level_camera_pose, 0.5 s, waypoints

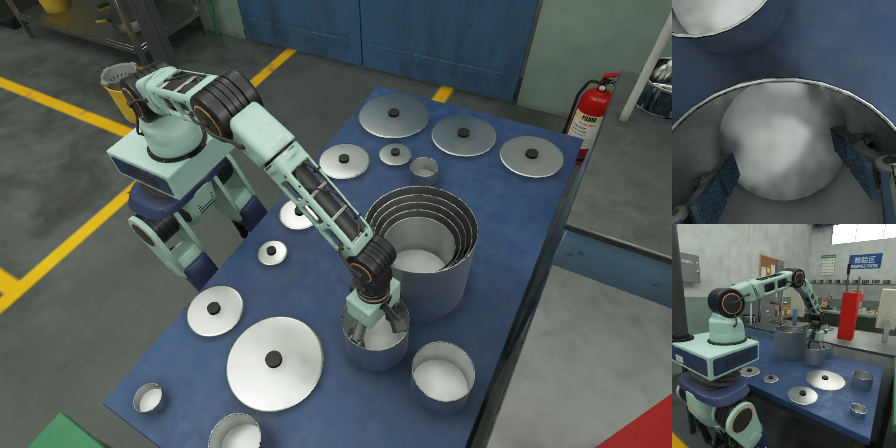R 7 919 442, 1 100 -1, -68 0 -73, 93. Base. Camera 971, -7 77 64, 100 9 0
R502730360501600499432500427093 B500500500

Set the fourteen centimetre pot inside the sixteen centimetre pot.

R502726360501600499432500427100
